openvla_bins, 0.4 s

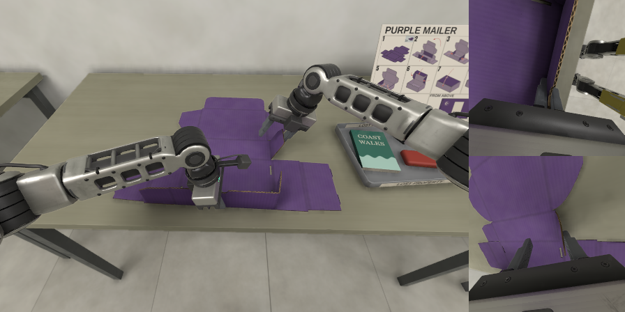R 112 -60 629, -36 50 79, 93 26 26, 60. L -34 118 547, 21 64 74, -6 76 -64, 3. Base. Head 0 50. Camera 516, 0 -65 -76

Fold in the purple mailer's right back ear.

82 135 143 126 156 107 139 128 129 129 128 128 128 0 128 128 128 128 128
